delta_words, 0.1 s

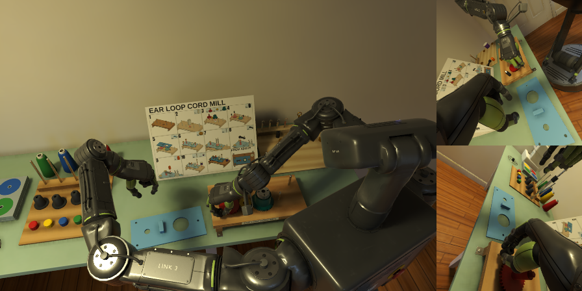R -20 920 594, -2 100 4, -99 -3 13, 7, tips 15 35 124, 24 55 125, 6 60 125, -10 43 56, -22 42 51. L -248 793 586, 1 100 -1, -95 0 -31, 15, tips 15 -26 124, 15 -68 126, 6 -44 74, -10 -40 66, -21 -39 59. Base. Camera 1770, -2 71 70, 100 3 0

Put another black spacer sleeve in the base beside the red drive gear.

R down 14 away 1 tipaway 0 close 7t501516494i499495498m500490495r500500500l501499501 L right 0 close 1t500500500i500500500m500500499r500500500l500500500 B500500500
